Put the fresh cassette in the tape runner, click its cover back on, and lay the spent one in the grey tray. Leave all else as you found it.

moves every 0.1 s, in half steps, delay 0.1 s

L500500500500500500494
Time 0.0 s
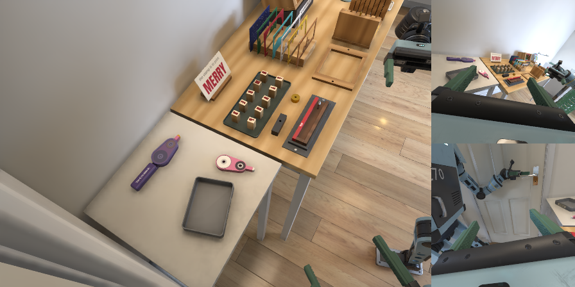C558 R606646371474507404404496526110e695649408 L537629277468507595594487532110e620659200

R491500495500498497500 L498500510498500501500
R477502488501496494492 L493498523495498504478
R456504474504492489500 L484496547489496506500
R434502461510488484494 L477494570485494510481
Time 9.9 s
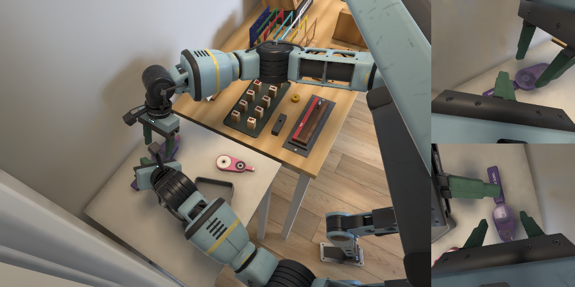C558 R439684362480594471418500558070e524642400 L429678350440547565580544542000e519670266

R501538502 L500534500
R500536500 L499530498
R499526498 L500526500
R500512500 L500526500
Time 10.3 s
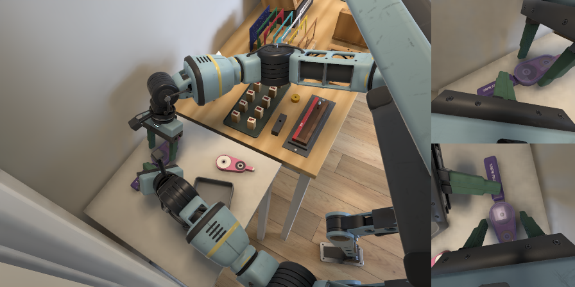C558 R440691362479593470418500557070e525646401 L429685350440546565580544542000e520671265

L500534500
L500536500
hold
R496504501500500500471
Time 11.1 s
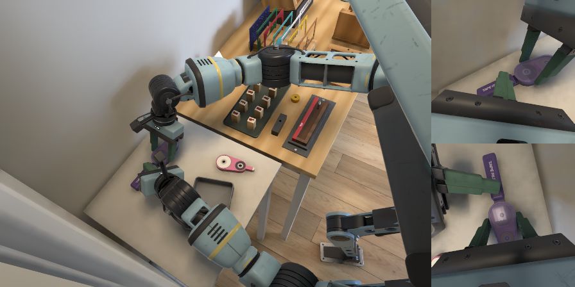C558 R440693363479593471418499557055e525646401 L429685350439543566578545542000e520672265

R500494500
R501488502
R500488503
R498490501
R498486501 L500536500
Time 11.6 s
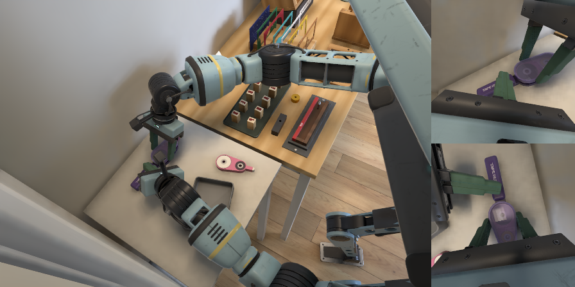C558 R440690362479593470418499557055e525646401 L429685350439543566578545542000e520672265

R498482501
R497480503
R497484503
hold
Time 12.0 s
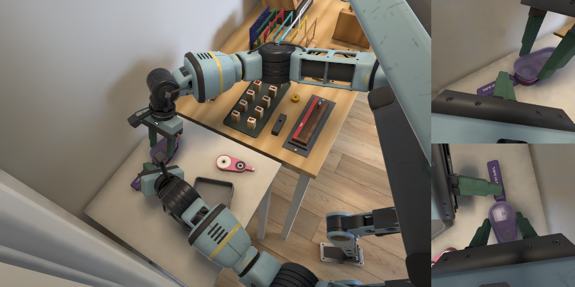C558 R441686363479593470418500557055e525644402 L429685350439543566578545542000e520672265

hold
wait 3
R494506502
hold
hold
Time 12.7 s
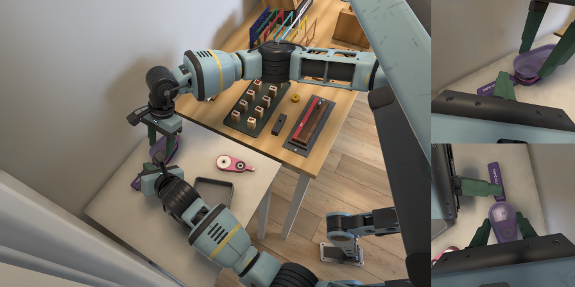C558 R440685363479593470418500557055e525643402 L429685350439543566578545542000e520672265

hold
L500526500
R498502501 L500512500
R507500496 L500494500
R525498490 L503474500496500498510
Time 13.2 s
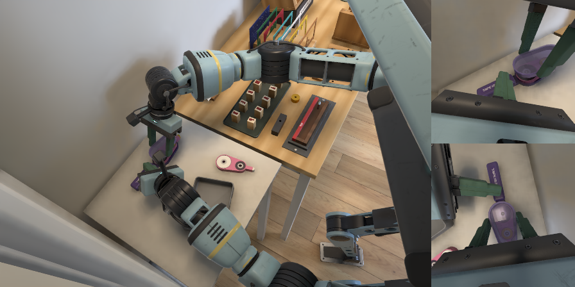C558 R440686363479593470418500557055e525643402 L429685350440545566579545542000e520672265

R549498481 L518454490494496508507
R568500476 L539454478490490519507
R580504471500502497500 L562468468487484529500
R578510469 L575480462484482534514e563582482
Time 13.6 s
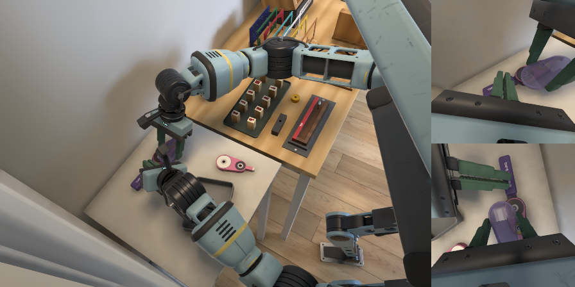C558 R449685359479593471418499557055e529646409 L433677348435544561575551542006e522675263

R555528478 L581484457482482535500e571580486
R528544490 L583484456481482534509e572568487
R509542495 L581486457481482531500e581562498
R502530499 L581486457482482528509
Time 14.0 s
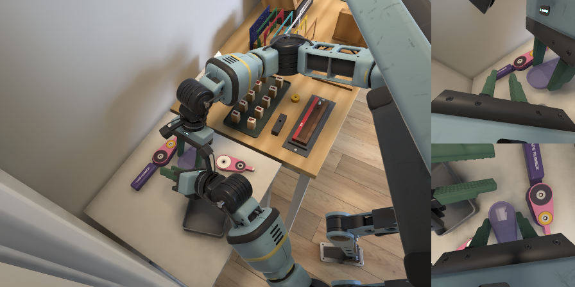C558 R462691355480594471419500558055e535650415 L451673339418532547553573543029e536692259

R500516500 L585486456480482526500
L585486456481482524509
L587486458482484520500e553530483
L587488458483484517510e546524478
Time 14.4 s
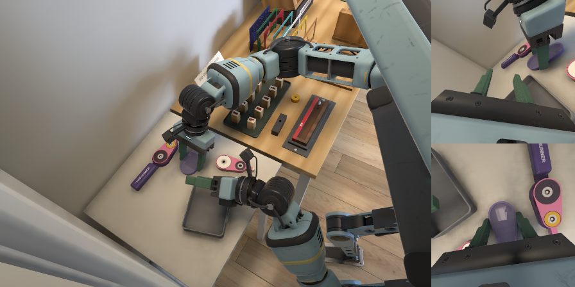C558 R462695354480593471419500558055e535652414 L469670330408521532532587537047e551702257

L587490458483486514500e548522479
L587488458483488511509e549520484
L584490460484490505500e545518486
L578492462487490503504e542514489
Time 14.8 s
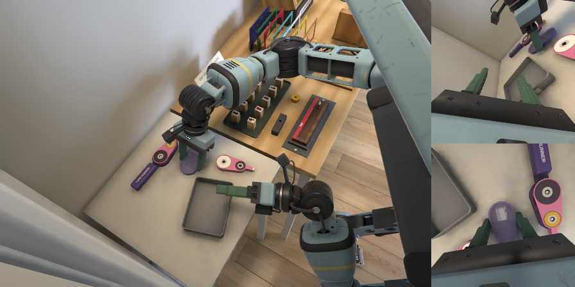C558 R462695354480594471418500558055e535652414 L488667320403514521520594529066e562707252

L560494472491492502500e534510491
L539498481493496501500
L518500490
hold
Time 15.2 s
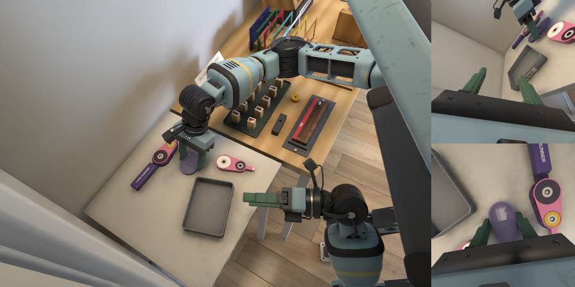C558 R462695354480594471418500558055e535651414 L501666314402514515517596523070e569709250

hold
hold
R500502500500500500513 L500500500
hold
hold
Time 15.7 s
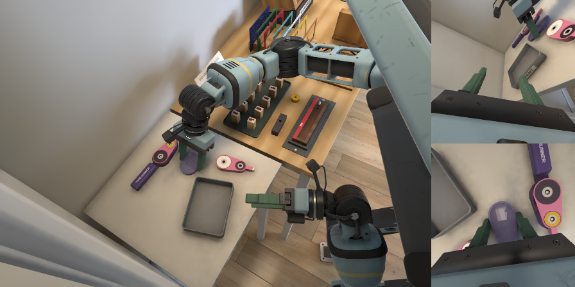C558 R462695354480594471418500558058e535651414 L502666313402514515517596522070e569709250

hold
R500496497
R500484497
R493466501
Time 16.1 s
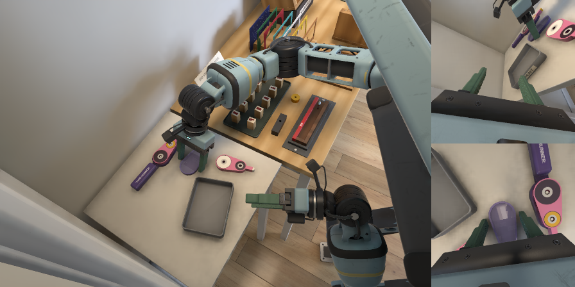C558 R462694354480594471418501558068e535651414 L502666313402514515517596522070e569709250

R481454505
R458460509500500500497
R430478513
R419494515501498502500 L500502500
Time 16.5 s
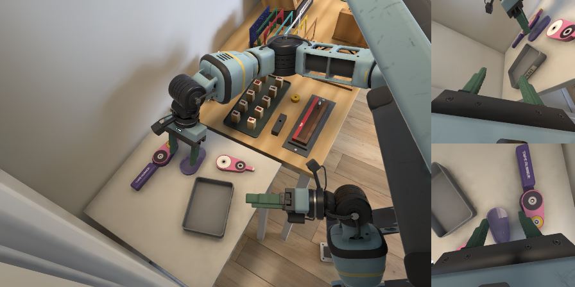C558 R455686356480593471418501558065e532647412 L502666313402514515517596522070e569709250

R422500515
R435500512
R455500508
R474500506500500503497
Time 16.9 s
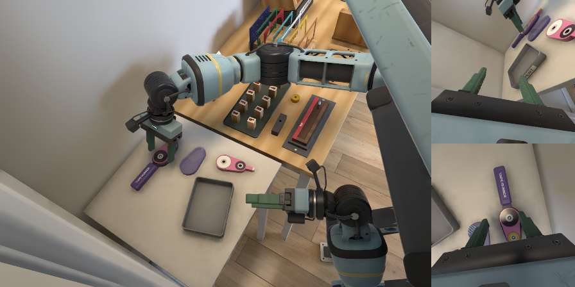C558 R440685358480593471418501557065e524643400 L502666313402514515517596522070e569709250

hold
hold
R500502500
hold
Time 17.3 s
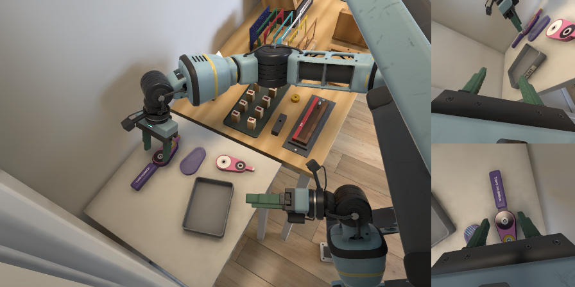C558 R438685359479593470418500557062e522642397 L502666313402514515517596522070e569709250

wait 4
R502498499
R504496499
hold
R500500500
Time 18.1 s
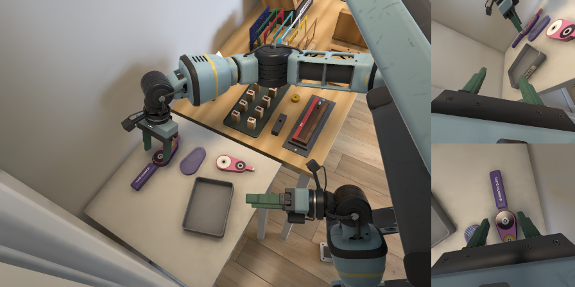C558 R438685359479593470418500557062e523642398 L502666313402514515517596522070e569709250

hold
hold
R498512501
R497526503500500497500
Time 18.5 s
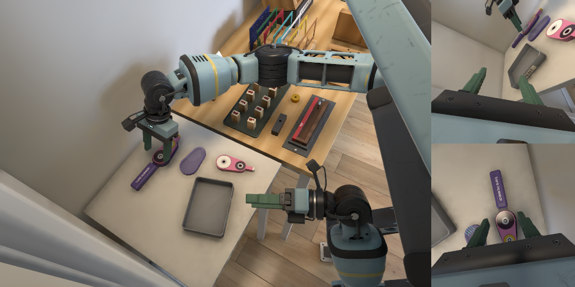C558 R438685359479593470418500557062e523642398 L502666313402514515517596522070e569709250

R497532503
R497528500
R500520500
hold
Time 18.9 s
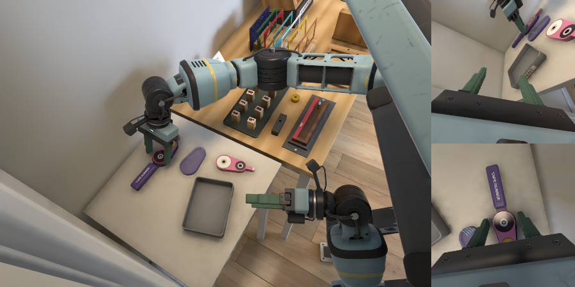C558 R437691359480593470418501557062e522645396 L502666313402514515517596522070e569709250

hold
R498500501500500500481
hold
hold
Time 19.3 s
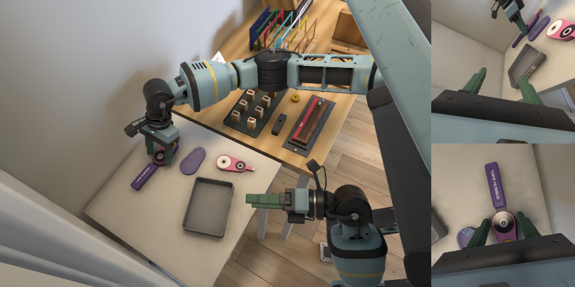C558 R438692359480594471418501557053e522645396 L502666313402514515517596522070e569709250

hold
R502498499
R502494499500500500494
R500490500
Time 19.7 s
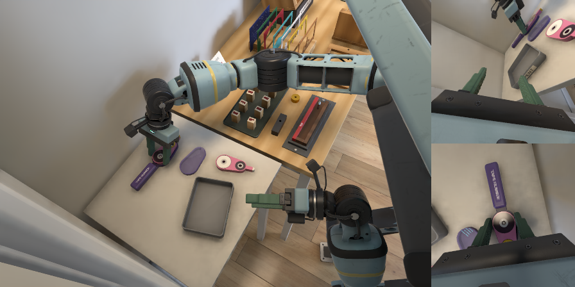C558 R438692359480594471418501557048e522645396 L502666313402514515517596522070e569709250

R498482501
R502476499
R510466487500498500500
R521460472500494500500
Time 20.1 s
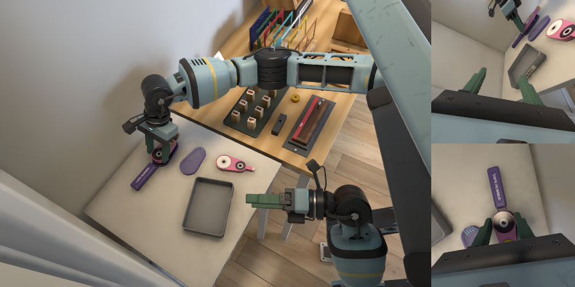C558 R438688359480594471418501557048e522643397 L502666313402514515517596522070e569709250

R539470450500488500500
R552490431500484500500
R559502423500482500500
R560500422500482500500
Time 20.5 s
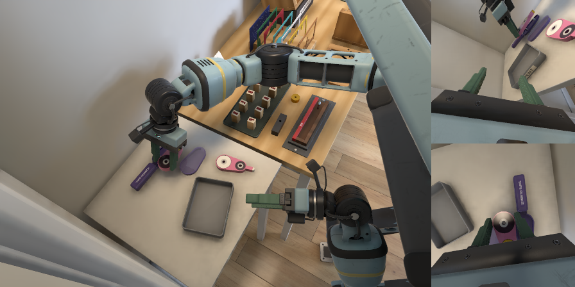C558 R447683347483593469413500549048e523643399 L502666313402514515517596522070e569709249

R560500422499482498500
R559500421499482498500
R559500421500482500500
R559500423502484499500
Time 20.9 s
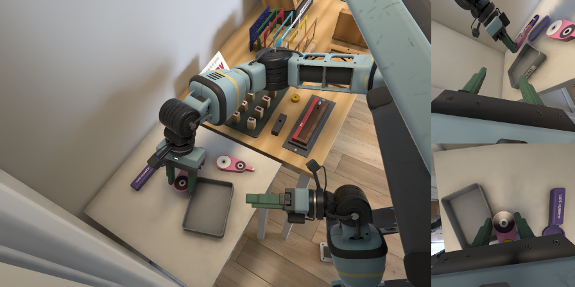C558 R460683329487593467407500537048e524646398 L502666313402514515517596522070e569709249

R557502428500484497500
R551500433499484498500
R538500448500488500500
R525500467500494500500
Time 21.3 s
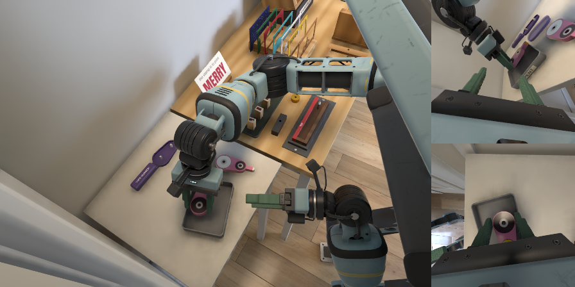C558 R471683314491594466403500526048e522648393 L502666313402514515517596522070e569709250

R513500484500496500500
hold
R502500499
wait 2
R500508500
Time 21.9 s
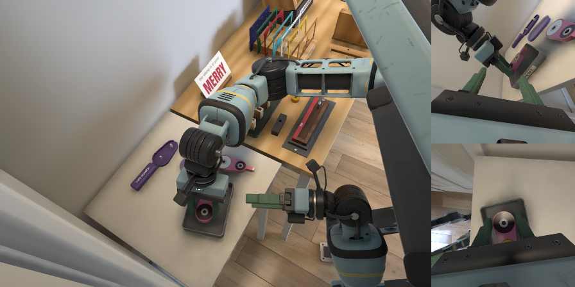C558 R474683311492594466403500523048e521648391 L502666313402514515517596522070e569709250

R502518499498500501500
R502532499
R502540499
R500536500
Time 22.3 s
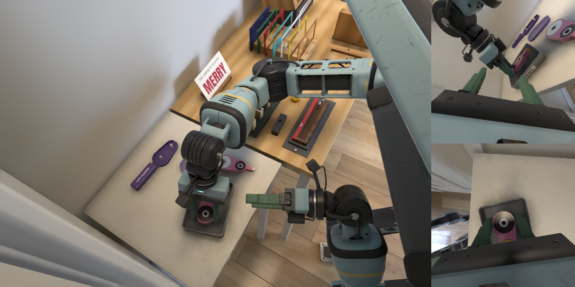C558 R474687311492593465403500523048e522650392 L502666313402514515517596522070e569709250

R499524498
R500512500
hold
R500504500500502500500
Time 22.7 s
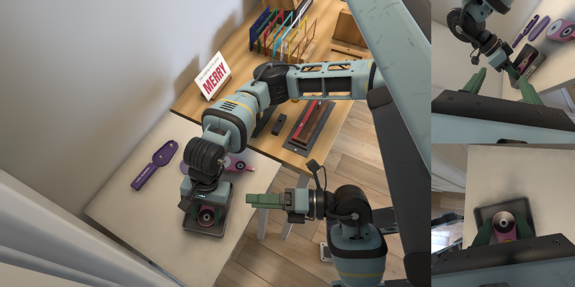C558 R474692311491593465403500523048e523653392 L502666313402514515517596522070e569709250

hold
hold
R500500500
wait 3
R500500500500500500510
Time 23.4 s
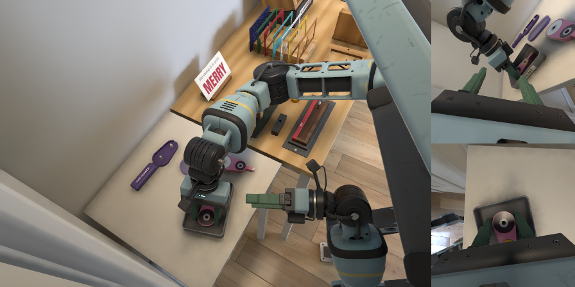C558 R474692311491593465403500524048e523653392 L502666313402514515517596522070e569709249

R500500500500500500509
hold
R500498500
R500492500
R502480499
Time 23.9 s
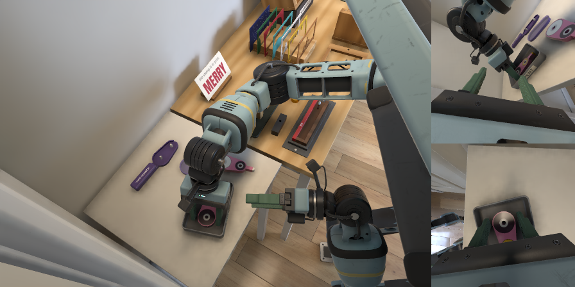C558 R474692311491593465403500524057e523653392 L502666313402514515517596522070e569709250

R503470500
R503470510500510500500
R505478525500526500500
R508488538499542498500
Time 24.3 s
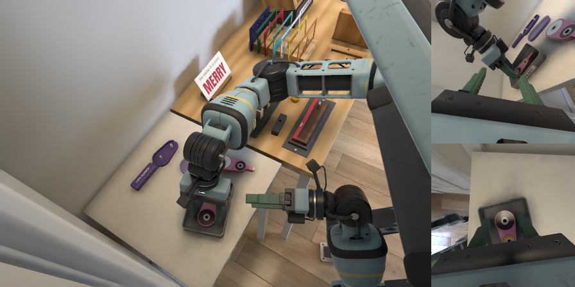C558 R474686311490593465404500527057e522650393 L502666313402514515517596522070e569709250

R510496546497550500503
R511500551498554501500
R511502551500554500500
R512502550500554500500
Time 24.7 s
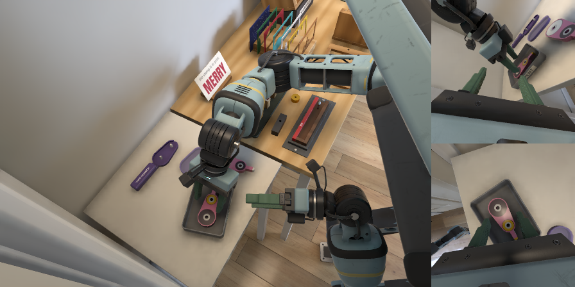C558 R476685321478593470419500559057e527651402 L502666313402514515517596522070e569709249

R511500551499554498500
R511500551499554498500
R512500552500554500500
R513500551500554500500
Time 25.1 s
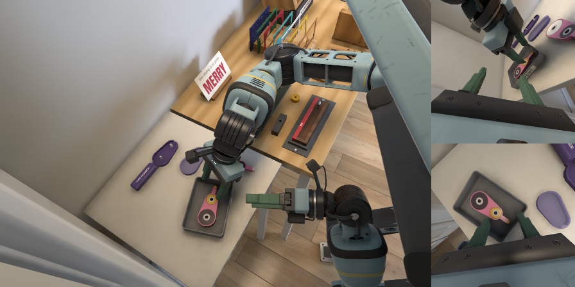C558 R479685332468593481449500586060e531652408 L502666313402514515517596522070e569709249

R513500551500556500500
R513502551500556500500
R515502553500554500503
R515502550499552498500
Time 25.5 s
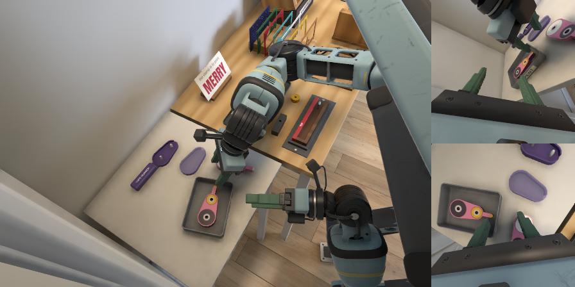C558 R482685343463593496489500599060e535653413 L502666313402514515517596522070e569709249

R514502548499550498500
R512506540500540500500e509498511
R507510525500526500500
R503508513500514500500
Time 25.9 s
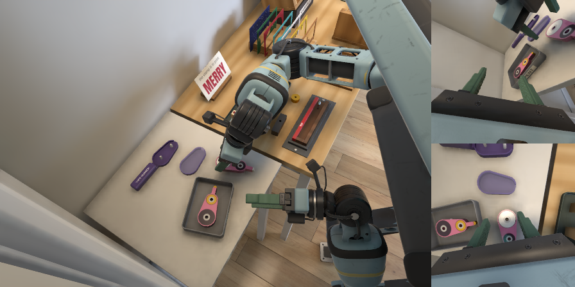C558 R485686353464593509525500597060e537654416 L502666313402514515517596522070e569709250

hold
hold
hold
hold
R499512498
